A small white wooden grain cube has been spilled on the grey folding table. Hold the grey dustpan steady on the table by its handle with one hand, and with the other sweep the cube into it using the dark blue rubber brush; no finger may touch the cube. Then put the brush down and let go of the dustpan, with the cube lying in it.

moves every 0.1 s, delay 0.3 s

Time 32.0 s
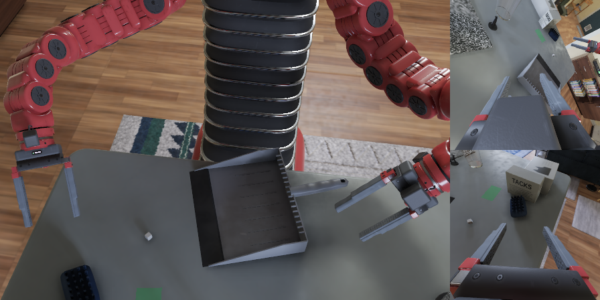C552 R415692352519564425404496472080e417656451 L556678345427567483435443550064e602652402

R514511474516493504500 L498516542481530484500e508488527
R513513475515493504500 L498517543482531484500e508486528
R513515480514493504500 L498519543484531485500e507485528
R511516484512494503500 L498518542485530485500e504488524
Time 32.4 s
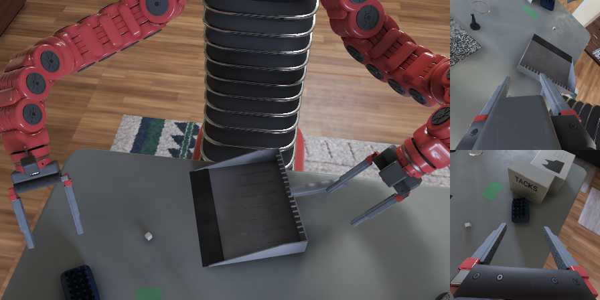C552 R418693343521575438407497465080e421649432 L555682356437576486446469578064e604650410

R509516489509495503500 L498519541489523489500e504495525
R507514491 L498518538
R505511494 L498513528497507498500
hold
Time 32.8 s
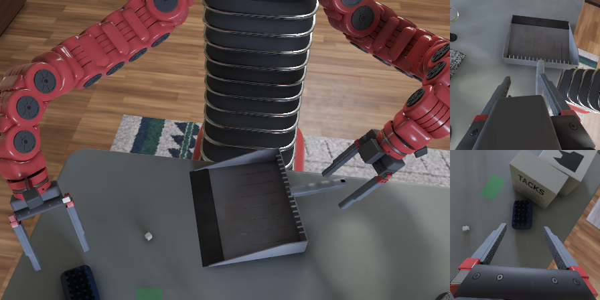C552 R422697336522583450409499458080e429643414 L554687367445583490468491594064e607647420

hold
hold
hold
hold
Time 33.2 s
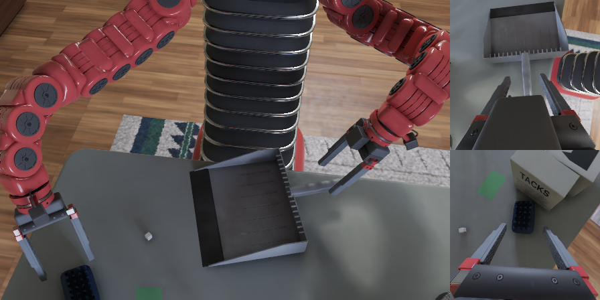C552 R424701333522587456411500455080e432641407 L553692379451586492484501599064e608647428

hold
hold
hold
L500501501
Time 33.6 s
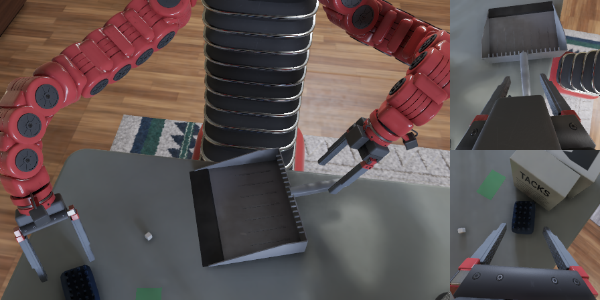C552 R424701333522587456411500455080e432641407 L553692379450586492484500599064e608648428

hold
R500500502
hold
hold
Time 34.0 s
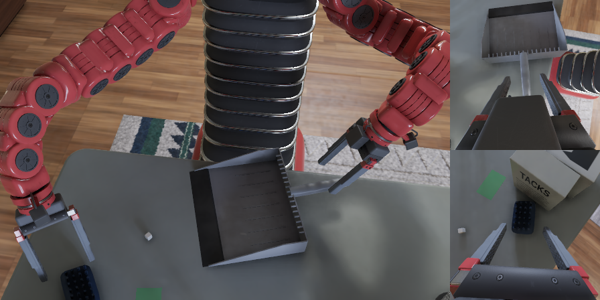C552 R424701333522587456411500455080e432641407 L553692379450586492484500599064e608648428

hold
L498509501
L495518501
L493528501500499500500
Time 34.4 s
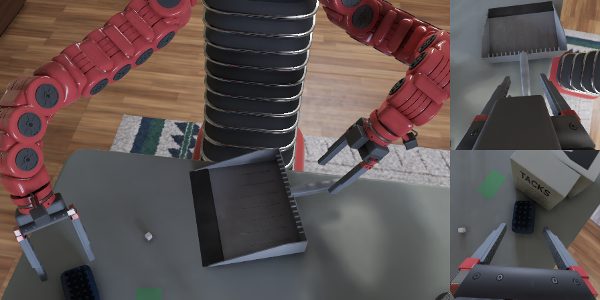C552 R424701333522587456411500455080e432641407 L553692379450586492484500599064e608648428

L491532501
L491532500
L492529500
L493523500
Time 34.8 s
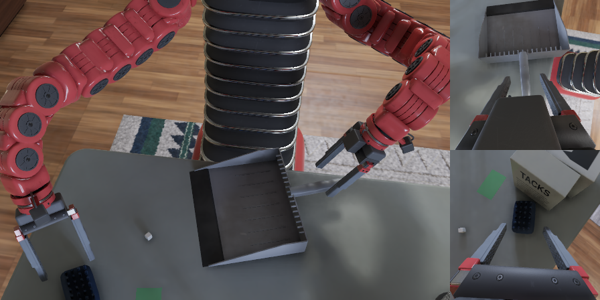C552 R424701333522587456411500455080e432641407 L552696379450586492484500599064e606650428

L495517501
L497511501
hold
hold
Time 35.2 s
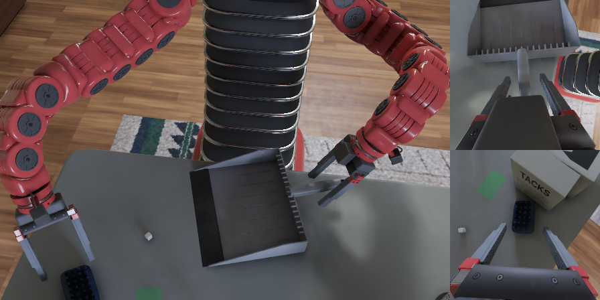C552 R424701333522587455411500455080e432641407 L550705379450586492484500599064e603655430

L500501500500500500460
L500500500500500500460
L500500500500500500460
hold
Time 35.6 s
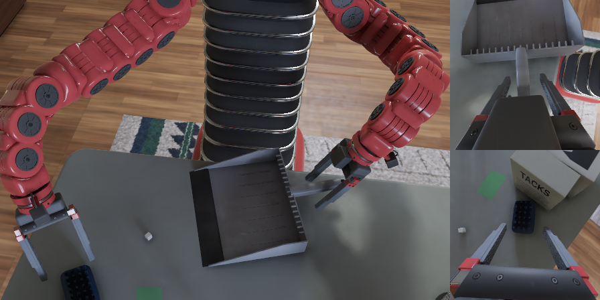C552 R424701333522587456411500455080e432641407 L549708379450586492484500599064e603656430

L500501501500500500460
L500501501500500500465
hold
hold
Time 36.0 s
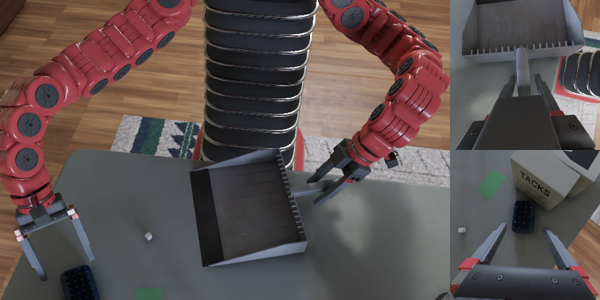C552 R424701333522587456411500455080e432641407 L549708379450586492484500599043e602656430

hold
hold
L493500499500499499500
L486500497500497498500
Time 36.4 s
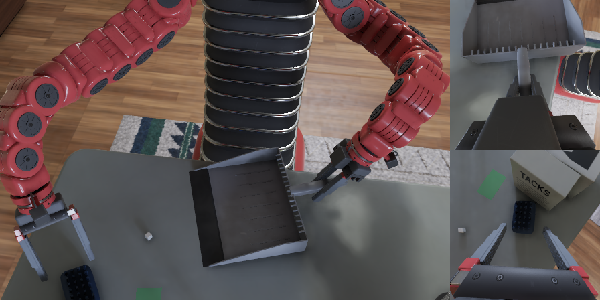C552 R424701333522587455411500455080e432641407 L549708379450586492484500599022e602656430

L475500495500496498500
L468500494500495499500
L465499494500494499500
L467499494500494498500
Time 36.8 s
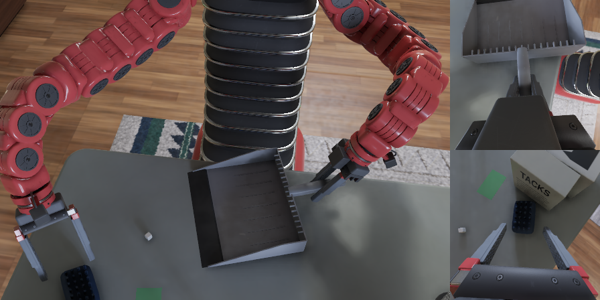C552 R424701333522587455411500455080e432641407 L547708379451587491483500598022e602656429

L473498495501495498500
L479498496501497498500
L487499497501498498500
L493499499500499499500
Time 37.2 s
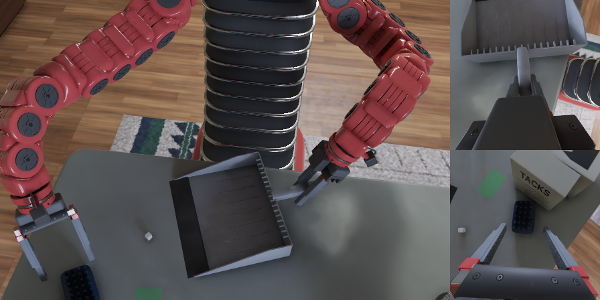C552 R424701333522587456411500455080e432641407 L537708377454588489476500597022e596656426

L498500500
hold
hold
R502510498
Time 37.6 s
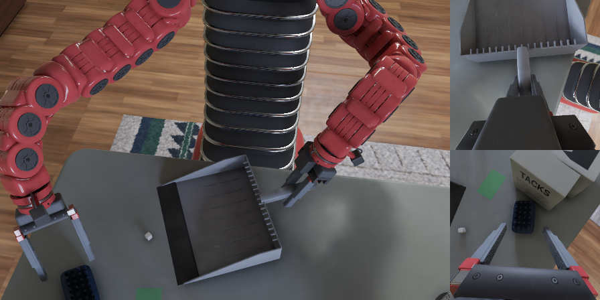C552 R424701333522587456411500455080e432641407 L532707375457589488474500596022e592656422

R503519496
R505526494
R504527494
R503523495
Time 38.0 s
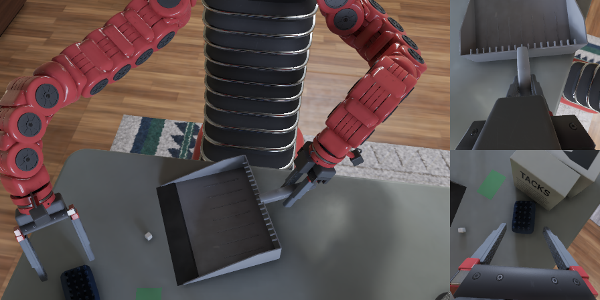C552 R424701333522587455411500455080e432641407 L532707375457590488473500596022e592656422

R503517496
hold
R501505499
hold
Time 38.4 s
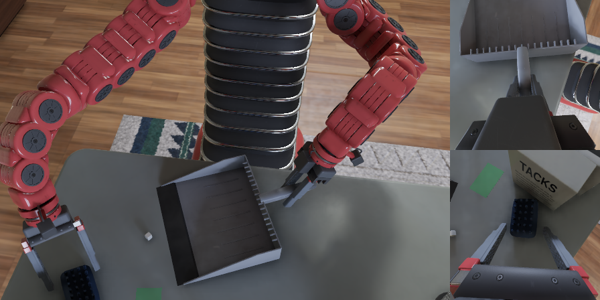C552 R425709331523587456411500455080e434644404 L532707375457590488473500596022e592656422

R500501501500500500460
R500501501500500500460
R500501501500500500460
R500501501500500500460
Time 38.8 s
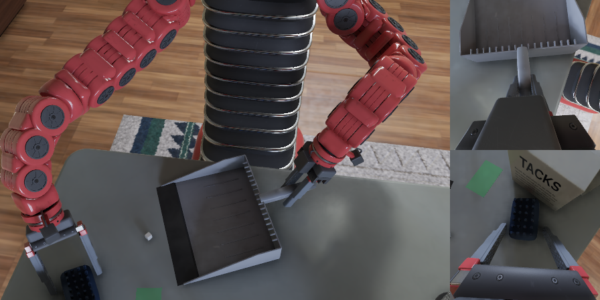C552 R425711330522587456411500455080e435644403 L532707375457590488473500596022e592656422

R500501501500500500490
R500501501500500500490
R500501501500500500490
hold
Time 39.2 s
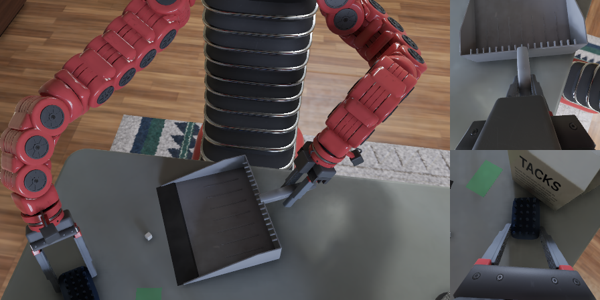C552 R425712330522587456411500455059e435644403 L532707375457590488473500596022e592656422

hold
hold
hold
R499492504
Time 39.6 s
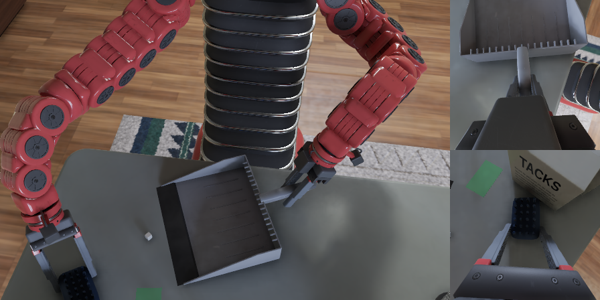C552 R425712330522587456411500455059e435644403 L532707375457590488473500596022e592656422

R499482508500501500500
R500468515500503500500
R503461524500504500500
R511464537501506500500
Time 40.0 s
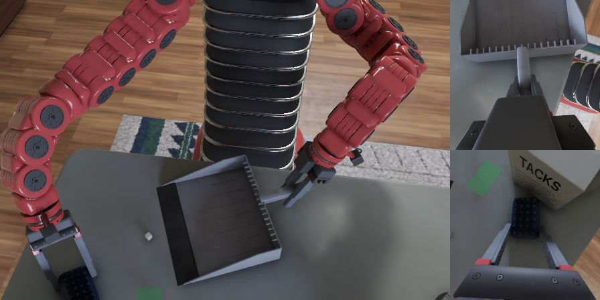C552 R425712330522587456411500455059e435644404 L532707375457590488473500596022e592656422

R519470545501507500500
R529486551502508500500e481507560 Le499499498
R535502552502508500500e486514555 Le499500499
R536516547502508499500e494523546
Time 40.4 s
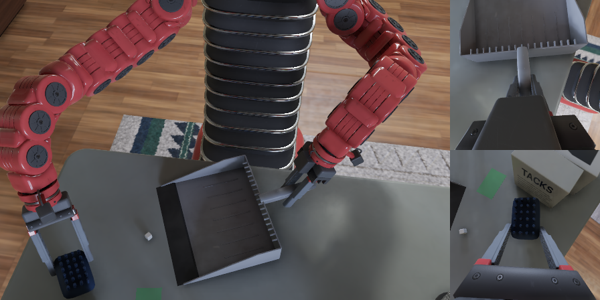C552 R425702334520587454409499459059e432644413 L532707375457590488473500596022e592656422

R533525539501507498500e501525538
R525528528501506498500
R517526518
R510520510
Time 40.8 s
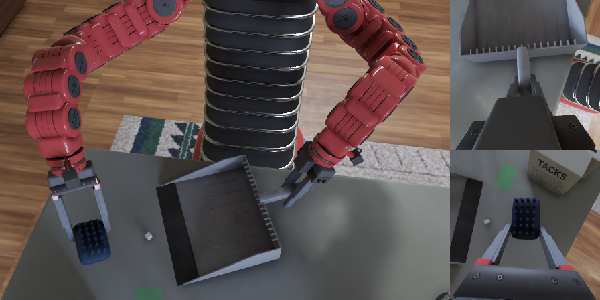C552 R434698351513588454405498468059e427648431 L532707375457590488473500596022e591656422

hold
R502505502
hold
hold
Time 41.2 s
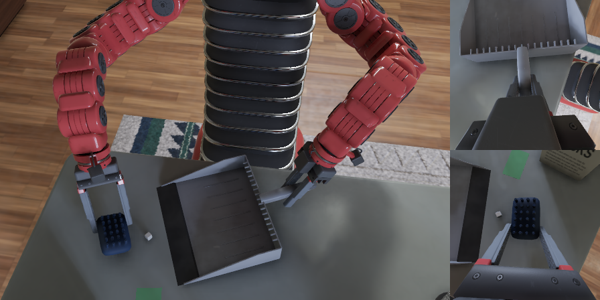C552 R441706358512588454404499473059e429654439 L532707375457590488473500596022e592656422

hold
hold
hold
hold
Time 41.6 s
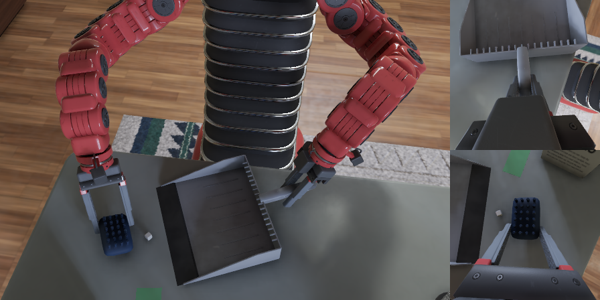C552 R441707358512588454404500473059e429655439 L532707375457590488473500596022e591656422

hold
R502506500
R504511501
R506512501
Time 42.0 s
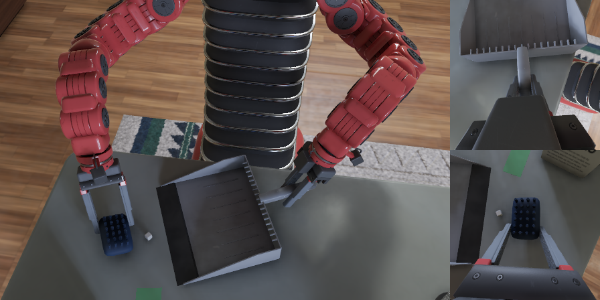C552 R441707358512588454404500473059e429655439 L532707375457590488473500596022e591656422

R510510503
R520506506
R531503510
R541501512
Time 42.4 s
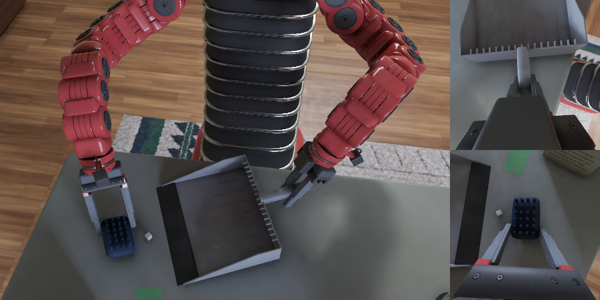C552 R442710358513588454404500473059e430656439 L532707375457590488473500596022e591656422

R547500514
R552498515e517504502
R556495517e520504500
R561494518e524505498
